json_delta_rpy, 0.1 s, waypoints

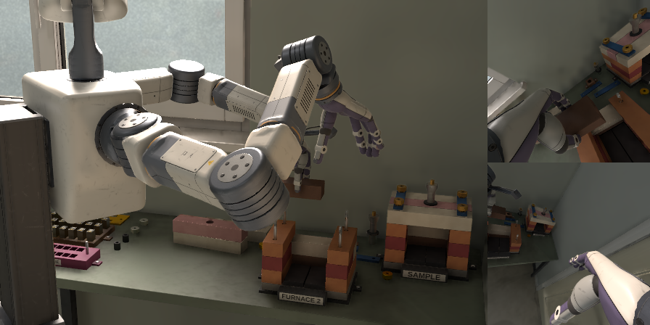R 420 -381 491, 0 0 -100, 100 0 0, 96, tips 15 -12 123, 21 106 124, 4 106 125, -13 107 122, -28 104 102. L 625 30 271, -1 0 -100, -73 -68 1, 48, tips 15 -15 124, 24 -77 125, 7 -77 125, -10 -42 56, -22 -42 51. Base. Camera -459 -1431 896, 50 81 -30, 85 -53 0

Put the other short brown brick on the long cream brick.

{"right": {"position": {"x": -0.1, "y": -0.3, "z": -0.4}, "thumb": {"thumb_x": -0.1, "thumb_y": 0.0, "thumb_z": 0.0}}, "left": {"position": {"x": 30.8, "y": -7.3, "z": -40.0}, "rotation": {"roll": -0.1, "pitch": -0.6, "yaw": 2.0}, "grip": 0.35, "thumb": {"thumb_x": 3.9, "thumb_y": -41.7, "thumb_z": -13.3}, "index": {"index_x": -2.0, "index_y": 21.5, "index_z": -5.0}, "middle": {"middle_x": -0.9, "middle_y": 20.6, "middle_z": -6.2}, "ring": {"ring_x": -0.5, "ring_y": 0.5, "ring_z": 0.6}, "little": {"little_x": 0.4, "little_y": 0.0, "little_z": -0.1}}}
